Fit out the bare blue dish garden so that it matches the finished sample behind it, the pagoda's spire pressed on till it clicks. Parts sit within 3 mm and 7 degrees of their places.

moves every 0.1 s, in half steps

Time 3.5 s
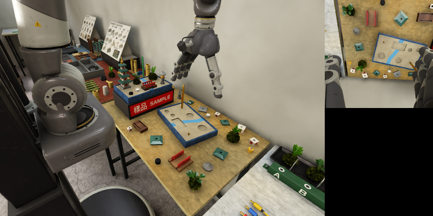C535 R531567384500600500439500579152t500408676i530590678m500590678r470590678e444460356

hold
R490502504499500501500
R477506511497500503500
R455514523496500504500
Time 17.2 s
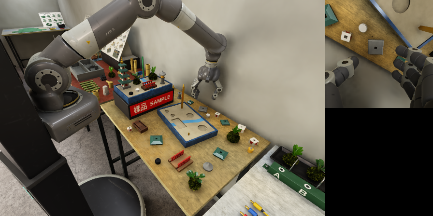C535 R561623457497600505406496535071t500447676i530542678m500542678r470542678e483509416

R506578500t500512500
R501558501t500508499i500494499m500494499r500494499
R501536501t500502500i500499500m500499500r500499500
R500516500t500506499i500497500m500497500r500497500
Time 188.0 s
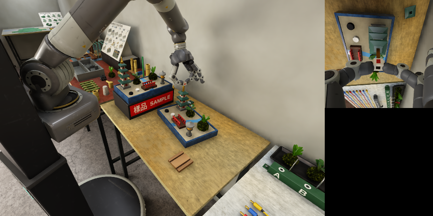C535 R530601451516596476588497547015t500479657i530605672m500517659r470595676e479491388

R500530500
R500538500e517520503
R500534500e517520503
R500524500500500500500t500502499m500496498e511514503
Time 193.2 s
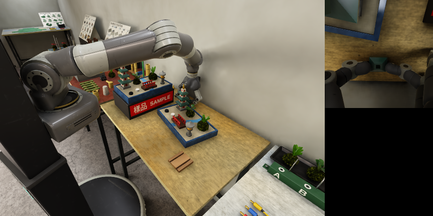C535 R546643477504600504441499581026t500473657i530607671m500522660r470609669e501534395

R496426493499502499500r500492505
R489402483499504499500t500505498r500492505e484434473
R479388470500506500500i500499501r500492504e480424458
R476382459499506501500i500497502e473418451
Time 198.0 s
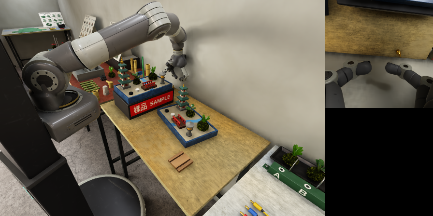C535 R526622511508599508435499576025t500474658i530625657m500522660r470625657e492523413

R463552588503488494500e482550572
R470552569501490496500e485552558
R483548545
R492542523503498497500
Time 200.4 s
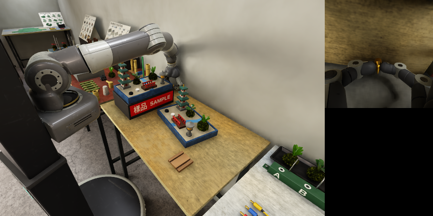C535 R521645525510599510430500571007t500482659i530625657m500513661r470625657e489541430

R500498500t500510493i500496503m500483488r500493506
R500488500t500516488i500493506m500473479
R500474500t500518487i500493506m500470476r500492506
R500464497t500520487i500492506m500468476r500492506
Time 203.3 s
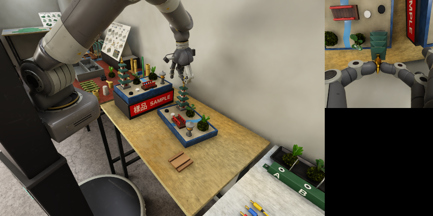C535 R529597452512599504463501593006t500482658i530595676m500512661r470595676e481493366

R500520500
R500514500
R500508500
R500504500
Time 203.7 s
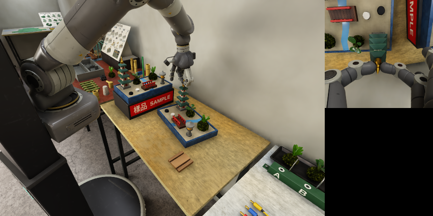C535 R529601452510599504463500593006t500482658i530595676m500512661r470595676e482495367

hold
hold
R500506500
R500514500
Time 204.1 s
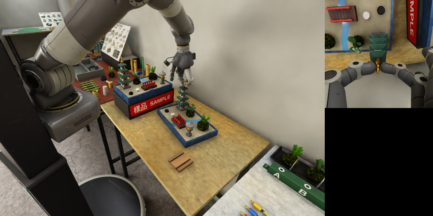C535 R529601452510599504463500593007t500482658i530595676m500512661r470595676e482495367

R500520500
R500524500e511514497
R500524500
hold
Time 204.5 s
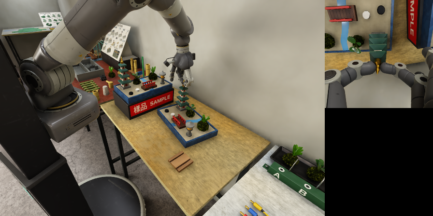C535 R529602452511599504463500593007t500482658i530595676m500512660r470595676e483495367

hold
R501514501
R500508500
R500504500
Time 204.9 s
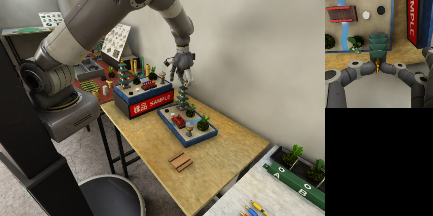C535 R529602452511599504463500593007t500482658i530595676m500512660r470595676e483495367

R500500500
R500498500
R500496500
hold
hold
R500496500
R500494500
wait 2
R500500500
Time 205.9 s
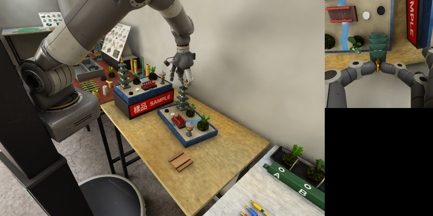C535 R529601452510599504463500593006t500482659i530595676m500512661r470595676e483495366

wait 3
Rt500513492m500479486
Rt500502499m500496498
Rt500499500m500501500
Rt500497500m500503500
Rt500496500m500504500
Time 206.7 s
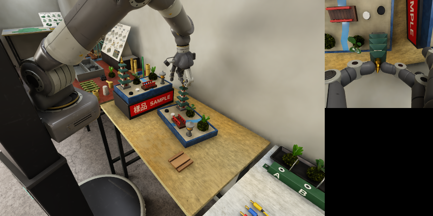C535 R529601452510599504463500593010t500480659i530595676m500514661r470595676e483495366

Rt500494500i500505497m500508500r500505497
Rt500493499i500516491m500510499r500517491
Rt500496499i500517491m500507499r500520489
Ri500520487r500518488
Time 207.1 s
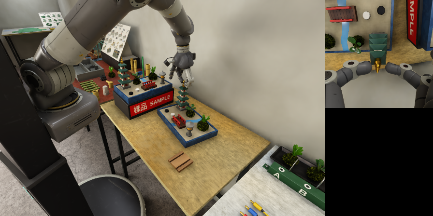C535 R529601452510599504463500593025t500474658i530611668m500523661r470613667e483495367

Ri500515490r500511491
R499492499i500510492r500505496
R500476497t500501500i500506495r500506495
R503462492
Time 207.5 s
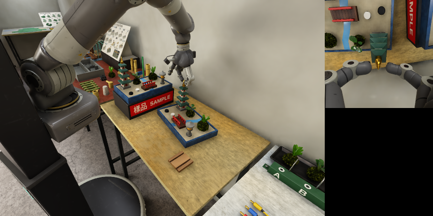C535 R529598451510599504463500593025t500474658i530624658m500523661r470618663e482494366

R506460480499500504500r500505496
R513462462496500507500r500505496
R524468436494500511500r500505496
R530468414494500514500r500503497e493502459
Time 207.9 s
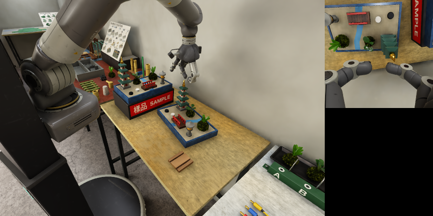C535 R533590440504600501463501593025t500475658i530624657m500523661r470623659e478491362

R534466401493500518500
R531466404493500518500
R527466419493500516500
R520470438494500511500
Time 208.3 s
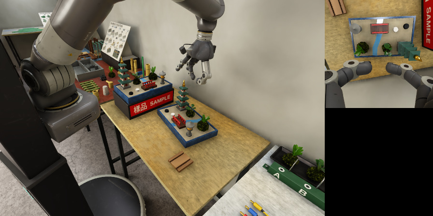C535 R538582420492600497462499593025t500475658i530624657m500523661r470625657e476490355

R513480459494500508500
R508488477
hold
R500500497
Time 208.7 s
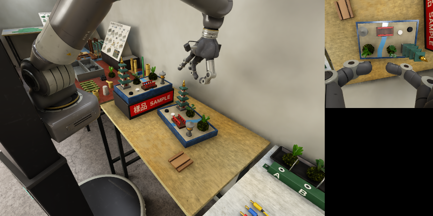C535 R540580416489599496462500593025t500475658i530624657m500523661r470625657e475490354

hold
R500500500
Rt500498502i500499501m500501501r500499501
Rt500487512i500493506m500512510r500493506
Rt500465521i500481514m500536519r500481514
Rt500446517i500472517m500554516r500472517
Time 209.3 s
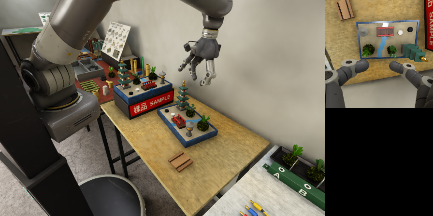C535 R540580416489599495463500593053t500462670i530617664m500538673r470617663e475490355

Rt500447507i500474515m500547507r500474515
Ri500484508
Rt500483495m500515497
Rt500494497r500497501
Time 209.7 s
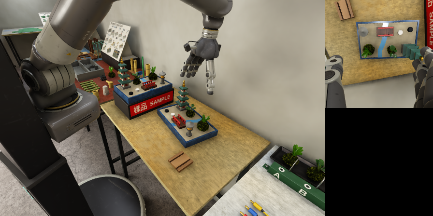C535 R540580416489599495463500593152t500410677i530592678m500586679r470592678e475490355

hold
R501504499t500505499i500493500m500494500r500493500
R506518494501498499500t500512500i500487500m500488500r500488500
R510530493t500511500i500489500m500489500r500489500
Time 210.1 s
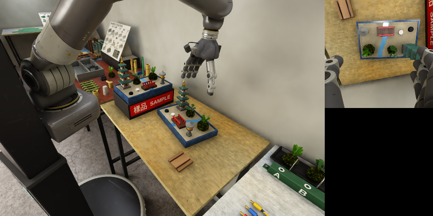C535 R540582415490599496462500592145t500414676i530583679m500583679r470583679e476491354

R513538490503496497500t500509499i500489499m500490499r500490499e513520484
R514540489501494496500t500507500i500489500m500489500r500489500e513520482
R513540487501494496500t500507500i500489500m500489500r500489500
R514540489503496494500t500507500i500488500m500488500r500488500
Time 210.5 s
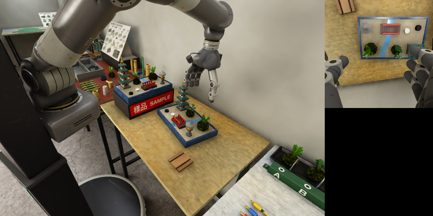C535 R543590413492600496459500591121t500425676i530569678m500569678r470569678e479495351

R514542489503496494500t500507500i500488500m500489500r500489500
R514540489501494496500t500508500i500488500m500488500r500489500
R514540489501494496500t500508499i500488500m500488500r500488500
R514540489503496494500t500509499i500488500m500488500r500488500
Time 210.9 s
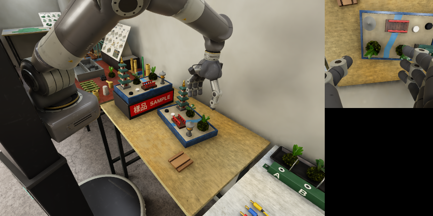C535 R547600410495600498455500589098t500433676i530554678m500554678r470555678e481499349

R516540487503496494500t500510500i500495500m500490500r500489500e511524483
R514540489503494497500t500511500i500495500m500495500r500495500
R513540490503494497500t500511500i500496500m500497500r500496500
R511538491501496496500t500511500
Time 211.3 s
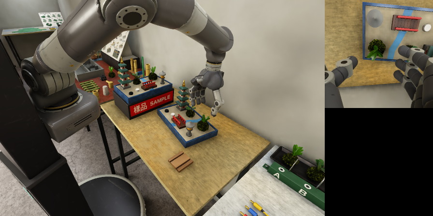C535 R550609408498600500452499587077t500445676i530546678m500545678r470546678e483504346

R507532493501498496500t500501500i500499500m500498500
R504522496t500510499i500493499m500493499r500493499
R501512499t500505500i500499500m500499500r500499500
R500502500t500511499i500495500m500496500r500496500
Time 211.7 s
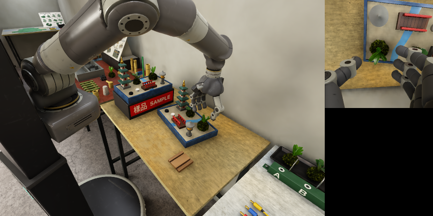C535 R551614407500600500451500587065t500453676i530542678m500541678r470541678e485506345

Rt500501500i500502500m500503500r500503500
hold
R500504500i500503500
R500518500500498500500
